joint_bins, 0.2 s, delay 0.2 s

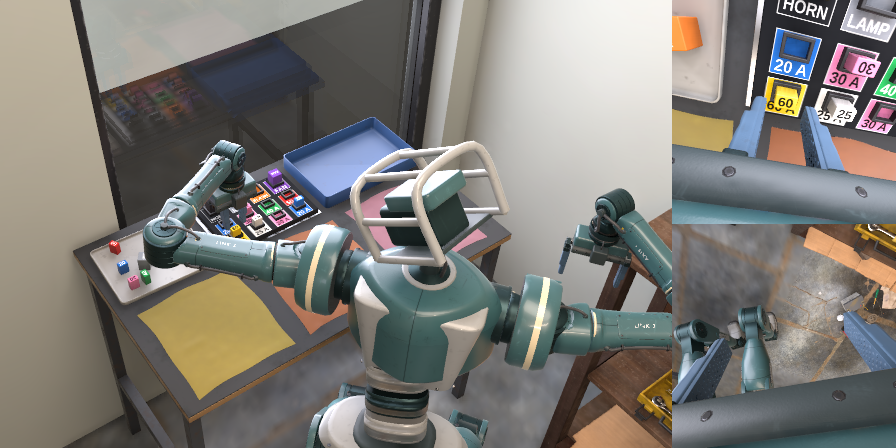R joints 94 79 -73 127 -77 105 -129, 327 -321 153, 0 0 -100, -1 -100 0, 110. L joints 73 105 -73 111 95 -89 60, 294 520 77, 1 0 -100, 80 -59 1, 35. Torso joints 250. Base. Camera -1021 -112 1493, 69 19 -70, 30 -95 3

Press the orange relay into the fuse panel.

128 128 128 128 128 128 128 255 127 132 128 126 128 128 99 81 128 128 128 128
